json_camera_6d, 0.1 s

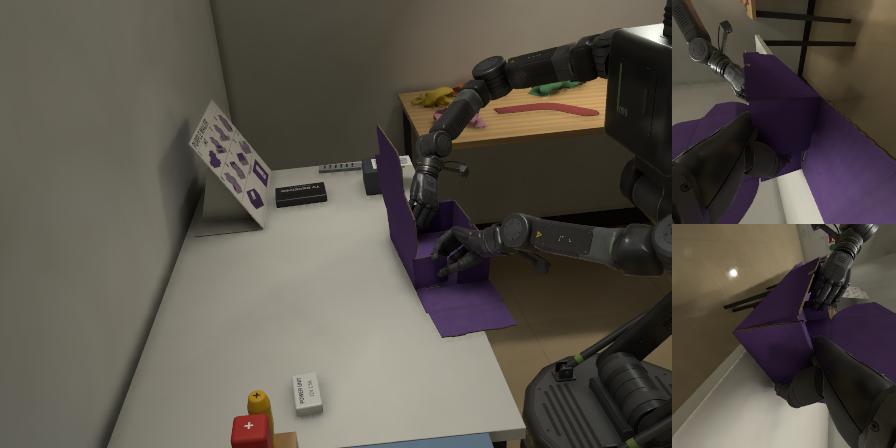R 194 13 1541, -43 84 34, 14 43 -89, 6, tips 13 36 124, 20 57 124, 4 57 125, -12 57 121, -27 60 109. L 229 103 1315, -70 64 31, 3 46 -89, 0, tips 15 -46 122, 21 -59 127, 5 -57 126, -12 -56 121, -27 -41 104. Base. Camera 1546, -10 -89 -45
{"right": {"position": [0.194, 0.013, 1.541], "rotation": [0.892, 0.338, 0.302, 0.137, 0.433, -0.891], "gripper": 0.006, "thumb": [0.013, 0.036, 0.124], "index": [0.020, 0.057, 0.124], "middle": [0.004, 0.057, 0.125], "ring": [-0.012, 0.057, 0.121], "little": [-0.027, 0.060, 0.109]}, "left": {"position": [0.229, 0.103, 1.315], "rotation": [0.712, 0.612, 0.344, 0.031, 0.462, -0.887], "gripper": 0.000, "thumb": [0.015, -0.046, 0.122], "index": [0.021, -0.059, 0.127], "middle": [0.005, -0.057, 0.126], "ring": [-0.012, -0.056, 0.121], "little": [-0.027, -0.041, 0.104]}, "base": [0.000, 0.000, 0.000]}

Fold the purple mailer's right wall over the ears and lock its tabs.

{"right": {"position": [0.196, 0.012, 1.541], "rotation": [0.888, 0.340, 0.309, 0.143, 0.435, -0.889], "gripper": 0.006, "thumb": [0.013, 0.035, 0.124], "index": [0.020, 0.058, 0.124], "middle": [0.004, 0.058, 0.125], "ring": [-0.012, 0.058, 0.121], "little": [-0.027, 0.061, 0.109]}, "left": {"position": [0.228, 0.103, 1.317], "rotation": [0.714, 0.619, 0.327, 0.022, 0.447, -0.894], "gripper": 0.000, "thumb": [0.015, -0.045, 0.122], "index": [0.022, -0.060, 0.127], "middle": [0.005, -0.058, 0.126], "ring": [-0.012, -0.057, 0.121], "little": [-0.027, -0.042, 0.104]}, "base": [0.000, 0.000, 0.000]}
